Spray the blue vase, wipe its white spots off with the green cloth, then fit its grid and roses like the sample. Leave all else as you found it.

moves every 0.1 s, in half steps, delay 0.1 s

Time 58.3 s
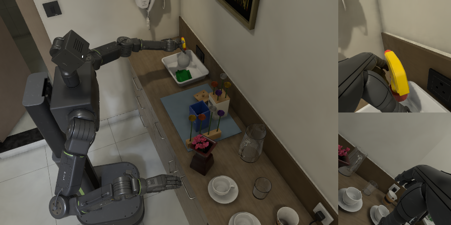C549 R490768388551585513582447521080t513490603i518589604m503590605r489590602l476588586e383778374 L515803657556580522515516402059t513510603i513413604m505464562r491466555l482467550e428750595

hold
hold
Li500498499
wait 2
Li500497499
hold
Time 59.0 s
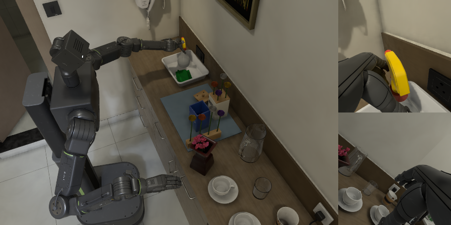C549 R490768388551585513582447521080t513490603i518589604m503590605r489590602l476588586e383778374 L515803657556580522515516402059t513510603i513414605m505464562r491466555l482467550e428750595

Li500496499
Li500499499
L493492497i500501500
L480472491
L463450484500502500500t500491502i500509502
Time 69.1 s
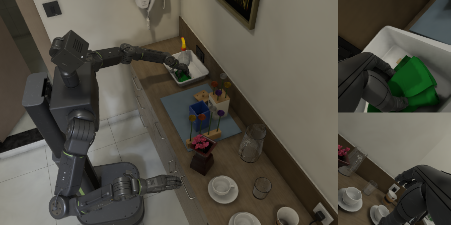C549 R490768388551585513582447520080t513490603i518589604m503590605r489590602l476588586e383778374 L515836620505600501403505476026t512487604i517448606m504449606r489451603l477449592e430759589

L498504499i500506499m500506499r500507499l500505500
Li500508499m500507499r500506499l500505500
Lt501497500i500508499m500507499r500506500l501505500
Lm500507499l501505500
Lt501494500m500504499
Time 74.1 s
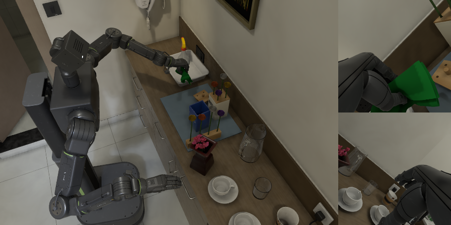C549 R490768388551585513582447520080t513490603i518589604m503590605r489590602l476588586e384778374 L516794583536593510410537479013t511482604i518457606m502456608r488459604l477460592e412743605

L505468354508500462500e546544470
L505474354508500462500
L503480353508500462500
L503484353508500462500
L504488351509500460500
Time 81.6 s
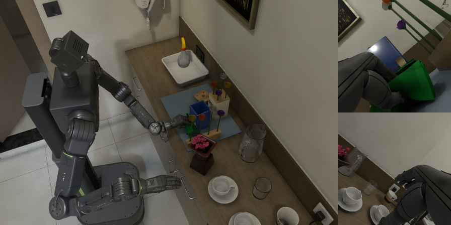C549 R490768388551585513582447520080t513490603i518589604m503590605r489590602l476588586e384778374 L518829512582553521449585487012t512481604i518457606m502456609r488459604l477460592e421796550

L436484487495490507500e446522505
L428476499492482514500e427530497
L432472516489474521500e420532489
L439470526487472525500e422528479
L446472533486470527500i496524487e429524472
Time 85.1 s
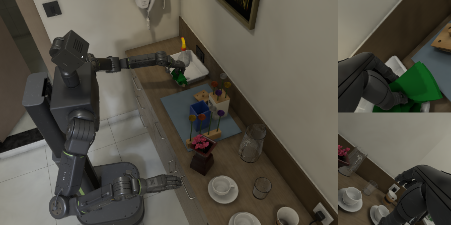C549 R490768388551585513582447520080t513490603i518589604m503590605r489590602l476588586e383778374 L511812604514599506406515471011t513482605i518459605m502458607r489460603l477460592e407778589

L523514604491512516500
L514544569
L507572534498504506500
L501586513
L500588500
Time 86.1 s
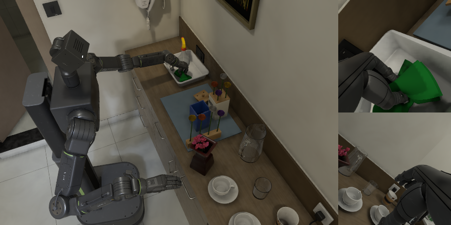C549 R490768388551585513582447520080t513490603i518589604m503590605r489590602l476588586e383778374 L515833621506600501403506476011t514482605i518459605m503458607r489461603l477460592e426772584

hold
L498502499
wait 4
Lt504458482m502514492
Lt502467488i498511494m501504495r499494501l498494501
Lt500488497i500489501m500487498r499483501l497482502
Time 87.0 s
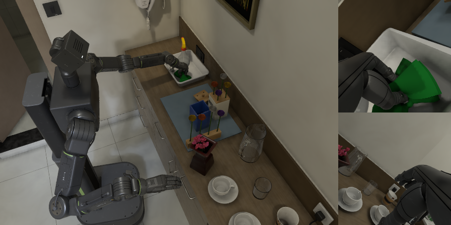C549 R490768388551585513582447520080t513490603i518589604m503590605r489590602l476588586e383778374 L515834621506600501403506476011t514482605i518459605m503458607r489460603l477460592e427772583

Lt499506500i500474501m500476499r500476500l500472500
Lt499511500i499476499m501481499r501475499l501477499
Lt499513500i499480497m502483498r501486498
Li499491498m501492499r501493499l501494499
Lt500502500i500498500m500497500
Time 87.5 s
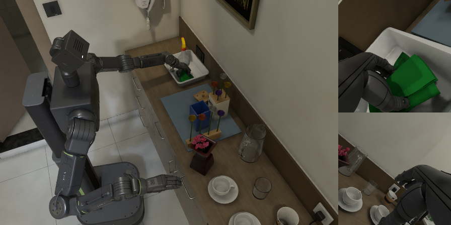C549 R490768388551585513582447521080t513490603i518589604m503590605r489590602l476588586e383778374 L515835621505600501403505476046t513490605i517431605m504433605r489433602l476432592e427772583

Lt500499500i500502501r500499500
Li500503501
Lm500501500
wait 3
L498478499t500505500i500495500m500495500r500495500l500495500
L498456499
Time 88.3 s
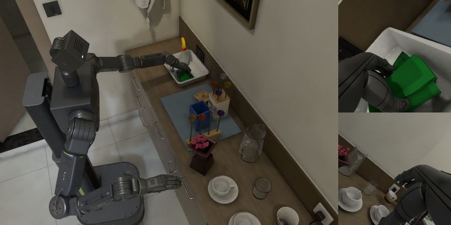C549 R490768388551585513582447520080t513490603i518589604m503590605r489590602l476588586e383778374 L515834621505600501403505476046t513490605i517432606m504432606r490431602l477430592e427772583

L497438501t500504500
L497432501
L496434500
L498440499
L498458499
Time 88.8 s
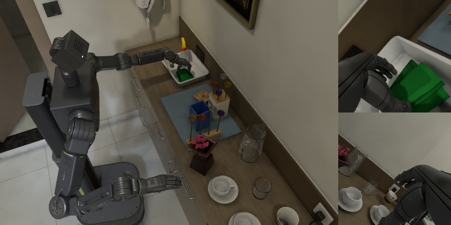C549 R490768388551585513582447521080t513490603i518589604m503590605r489590602l476588586e383778374 L515824621505600501403506476055t513494605i517427606m504427606r490427602l476425592e423771587

L498476499
hold
hold
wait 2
Lt500502500i501497500m500499500r500501500
Lt500507500i501492500m500495500r500514497l501504501
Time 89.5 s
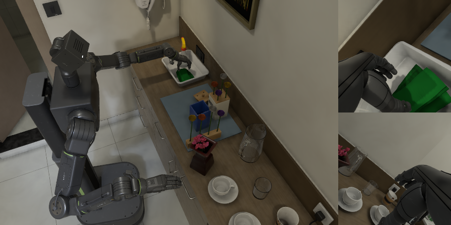C549 R490768388551585513582447521080t513490603i518589604m503590605r489590602l476588586e383778374 L515819621505600501403505476055t513494605i517427606m504427606r490427602l476425592e421770588

Lt500512499i502490500m501489500r501533482l504527497
Lt500514499i502487499m502486500r502536465l506543479
Lm502488500r502526461l505536461
Lr501510473l502516464
Lr501502489l500501478
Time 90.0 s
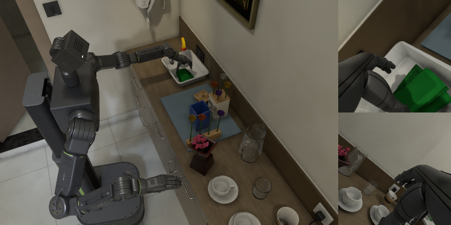C549 R490768388551585513582447521080t513490603i518589604m503590605r489590602l476588586e383778374 L515819621505600501403505476081t512509604i520411604m505412606r491466565l482469565e421770588

Lt500501500r500500497l500498492
L500498496t500494501i500505501m500503499r500499496l500499496
L510496476492498499500t500488501i500510501m500508499
L523494451485496495500t500487501i500513501m500511500
L539492425475494493500i500512500m500512500
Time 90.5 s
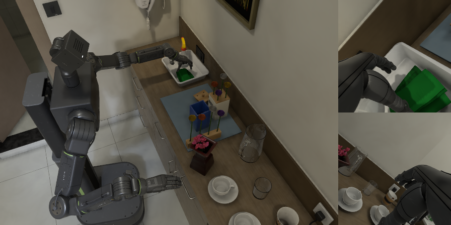C549 R490768388551585513582447521080t513490603i518589604m503590605r489590602l476588586e383778374 L516819619506600499403505476074t512504604i520419606m505416605r492466556l482467550e422770588

L548490410470494494500i500511500m500513500
L553490399466494492500t500496498i500504500m500511500
L553490394466492492500t500493499i500504500m500505500
L553490392465492491500t500496500i500503500m500503500e535510465
L555490393465492491500t500499500i500500499m500501500e536506463
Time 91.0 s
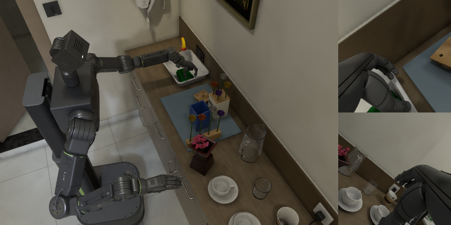C549 R490768388551585513582447521080t513490603i518589604m503590605r489590602l476588586e383778374 L526817600511597479405504470049t512492604i520430606m505431605r492466556l482467550e427773582

L554490395465492491500t500492500i500504500m500506500r500500499l500500499
L551492398466492492500t500498500i500501500m500501500l501500500
L544492410470492494500t500493500i500504500m500503500
L536492428476494494500t500501500i500499500m500498500l500500501
L522494455485496495500i500499500
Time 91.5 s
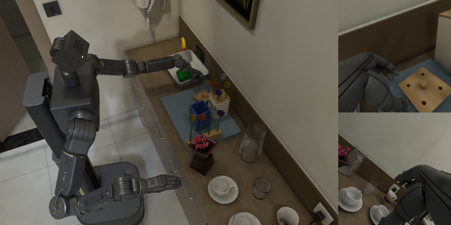C549 R490768388551585513582447520080t513490603i518589604m503590605r489590602l476588586e383778374 L537816579517589458407501464040t513487604i520434605m505434605r492466555l483467550e433774574

hold
hold
Lt500501500
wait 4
L497500501
hold
hold
L497498501
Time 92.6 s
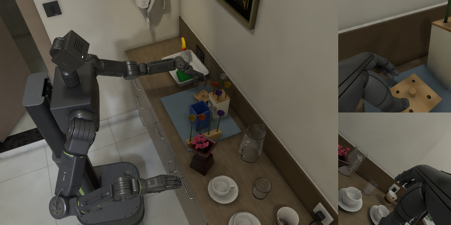C549 R490768388551585513582447520080t513490603i518589604m503590605r489590602l476588586e383778374 L539815575519587454407500463044t512489604i520432605m505432605r492466555l482467551e435775572

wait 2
L505520493t500495500i500505500m500505500
L515538487500502500500i500503500m500502500l500500499
L517548481t500498500i500502500
L516546479t500498500i500502500m500501500
L509542480t501491499i500505499m500505499r500500499l501500499
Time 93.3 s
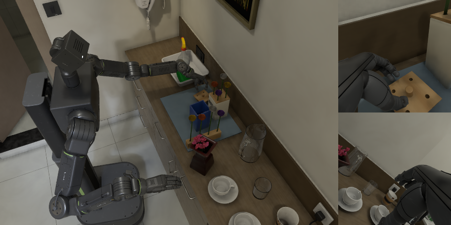C549 R490768388551585513582447520080t513490603i518589604m503590605r489590602l476588586e383778374 L541821573518586453407500464038t512485604i520435605m505435605r492466555l482467550e438774569

L507536479t500498500i500501500m500501500r500500501l501500500
L502526486t501491498i500505499m500505499r500500499l500500499
Lt500504500i500499500m500499500r500500501l500500501
Li500499500
Lt499501501i500501501m500501501
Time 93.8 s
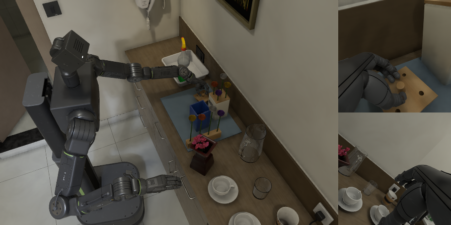C549 R490768388551585513582447520080t513490603i518589604m503590605r489590602l476588586e383778374 L542827569518587453407500464028t513480604i520439605m505439605r492466555l482467550e442773564

Lt500497501i500504501m500504501
hold
Lt500495500i500506500m500505500
Lt500495500i500507500m500506500
Lt500495500i500507500m500506500
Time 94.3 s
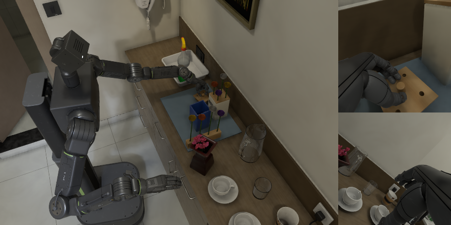C549 R490768388551585513582447520080t513490603i518589604m503590605r489590602l476588586e383778374 L542827569519587454407501464022t513478605i520444606m506442606r492466556l482467550e442773564

Lt500498500i500507500m500501500
Lt500500499i500507499
Li500507499
Lt500495499i500503499m500503499
Lt501487497i499504498m499506498r500500498l500500498
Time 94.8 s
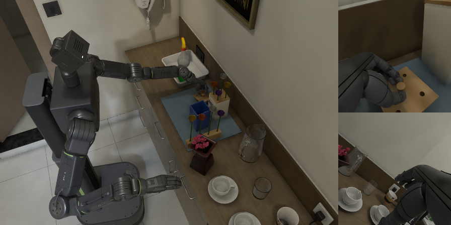C549 R490768388551585513582447520080t513490603i518589604m503590605r489590602l476588586e383778374 L542827569518587454407500464016t513477604i520453606m506445605r492466556l482467550e442773564

Lt502480494i498506497m499509497
Lt501485496m500505498r500500497l501500498
Lt501494499i498507498m500500501l501500498
Lt502495499i498509497m500499500r500500498
Lt502492498m500501500r500500498l500500498
Lt502495499i499508498m500499500r500500498l500500498
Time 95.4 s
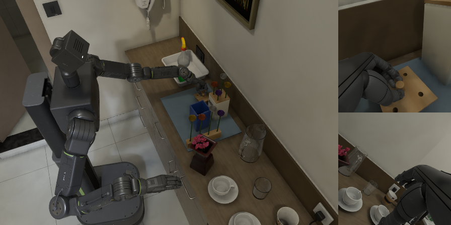C549 R490768388551585513582447520080t513490603i518589604m503590605r489590602l476588586e383778374 L542827569518587453407500464010t512473604i520450606m505451603r492466552l482467547e442773564

L497498501r500500498
Li499508497r500500498l500499498
L497484501r500499498
L497458501
L494432498t503493498i498506498r500499499l500499499
L485414494500502500500
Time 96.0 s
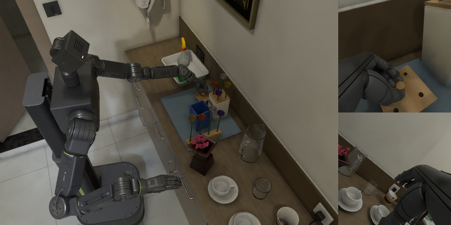C549 R490768388551585513582447520080t513490603i518589604m503590605r489590602l476588586e383778374 L542825569518587454407500464011t512474605i521451605m505450604r492466549l482466544e441773565

L470402483500504500500t504491498i498507498m500501500r500499499l500499499
L451392472500508500500t504489497i498508497m500502499
L440388457498510499500t503488496i498510496m500503499
L441390440497510501500t503487496i498511496m500503499r499499499
L450396419497510501500t503485495i498512495m500503499
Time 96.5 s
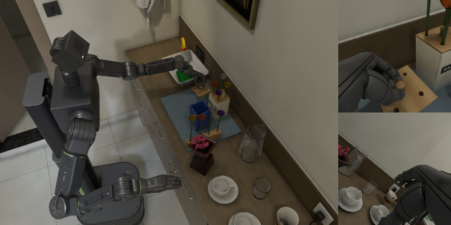C549 R490768388551585513582447520080t513490603i518589604m503590605r489590602l476588586e383778374 L537806566517587453406501466009t513473604i520450606m505452603r492465548l482465543e432777573

L463402403499510502500t504484494
L475414391500510500500t504483494i497514495m500504498
L489424380498510499500e528486486
L501442372498510499500e538480482
L512462368e547480466
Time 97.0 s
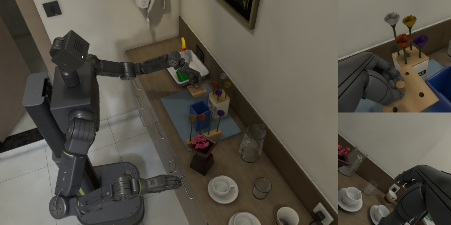C549 R490768388551585513582447520080t513490603i518589604m503590605r489590602l476588586e383778374 L529787547514587452404501472007t512472604i522451606m505453603r491464547l482465543e431778573

L521482376500508500500
L525496393
L522504424500506500500t506484494i495515494
L512504457
hold
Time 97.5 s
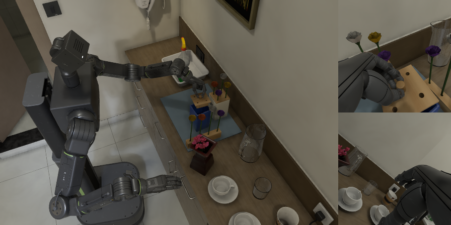C549 R490768388551585513582447520080t513490603i518589604m503590605r489590602l476588586e383778374 L533784523512587452403500477007t512472604i522451606m505453603r491464547l482465543e440775565

hold
L497498501
Lt503484494m500501500
L497500501
L497506501502502496500
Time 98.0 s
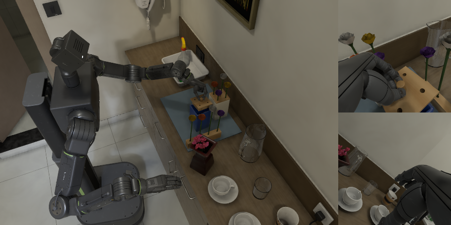C549 R490768388551585513582447520080t513490603i518589604m503590605r489590602l476588586e383778374 L534784521511587452402500478007t515472604i519450606m505455602r491464547l482465543e441775563

L495512502505504493500
L495518502508504492500t502484494
L493518501509504493500
hold
hold
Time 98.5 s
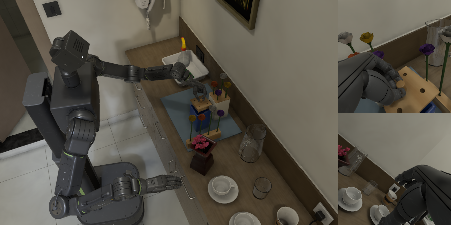C549 R490768388551585513582447520080t513490603i518589604m503590605r489590602l476588586e383778374 L533787521513588454402504480007t514472604i519450606m505455602r491464547l482465543e439776564

hold
hold
L497500503t501484494m500500501
L497504503
L497508501
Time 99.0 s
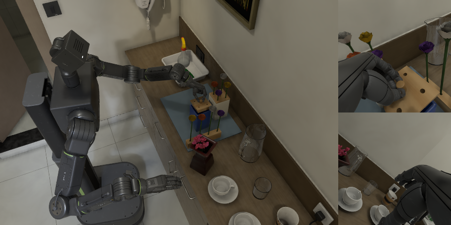C549 R490768388551585513582447520080t513490603i518589604m503590605r489590602l476588586e383778374 L533788521514589456402506481007t514472604i519450606m505455603r491464547l482465543e439777564

L497510501
L497512501
L497514501
L497514501
L497514501
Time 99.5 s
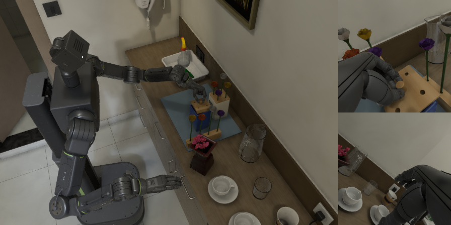C549 R490768388551585513582447520080t513490603i518589604m503590605r489590602l476588586e383778374 L533790521514589456402506481007t512472604i519450606m505454603r491464547l482465543e438778564

L497514501
L499516502
L499516502
L500516500
L501516498t505483494i498514494m500501499
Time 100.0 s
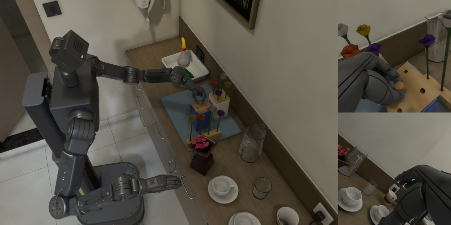C549 R490768388551585513582447521080t513490603i518589604m503590605r489590602l476588586e383778374 L533793522514588455402506481008t511473604i519452606m505454603r491464547l482465543e437779563

L500498500
hold
hold
hold
hold
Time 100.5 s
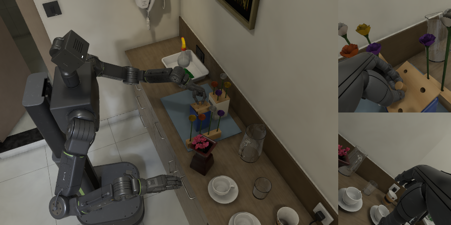C549 R490768388551585513582447520080t513490603i518589604m503590605r489590602l476588586e384778374 L533793522514589456402506481007t512474604i520452606m505455603r491464547l482465543e437779563

hold
L499486497504498502500
L499474497509498504500
L500470496518496510500
L500476496527494514500t506483495m500501499e541460492
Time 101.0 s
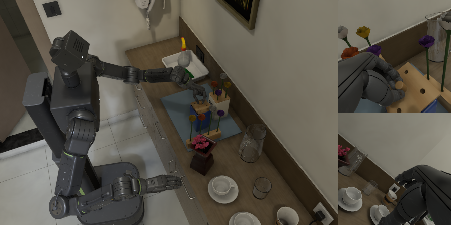C549 R490768388551585513582447520080t513490603i518589604m503590605r489590602l476588586e383778374 L533791521513590458402505480007t512473604i520452606m505455603r491464547l482465543e438778563

L501480494534492517500e546454485
L502484494538490519500e549448482
L501484492534492517500e547438492
L500488496527492514500e542430509
L499492502518494510500e529442515
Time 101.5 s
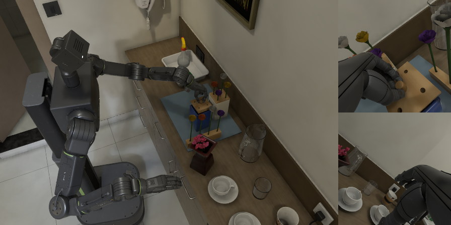C549 R490768388551585513582447520080t513490603i518589604m503590605r489590602l476588586e383778374 L534788520504598480403499475007t512473604i520451606m505455602r491464547l482465543e446769561

L498496506
hold
hold
hold
hold
L497500503496500498500
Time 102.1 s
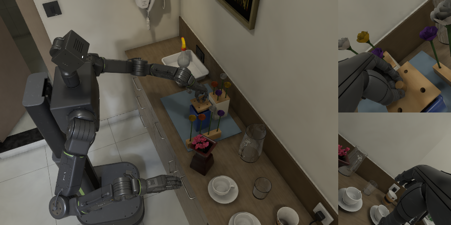C549 R490768388551585513582447520080t513490603i518589604m503590605r489590602l476588586e383778374 L534787520501599486404497473007t512473604i520451606m505455602r491464547l482465543e450762563

L494502504493500497500e492502514
L493506506491500496500e489502519
L494510504e492498518
L495514502e496494514
L497514503e498492510
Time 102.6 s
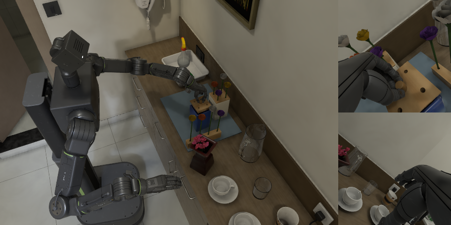C549 R490768388551585513582447520080t513490603i518589604m503590605r489590602l476588586e383778374 L533789521503598482404498473007t513473604i520451606m505455602r491464547l482465543e448762565

L497514501e499492508
L497514501e499492508
L497512501e499494506
L497512503e498498504
L497512503e497502501
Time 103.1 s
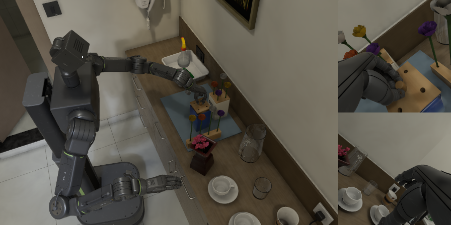C549 R490768388551585513582447520080t513490603i518589604m503590605r489590602l476588586e383778374 L533792521503598482404498473007t513473604i520451606m505455602r491464547l482465543e448761567

L497514501e498504499
L499514502
L499514502
L497512501
L497512501
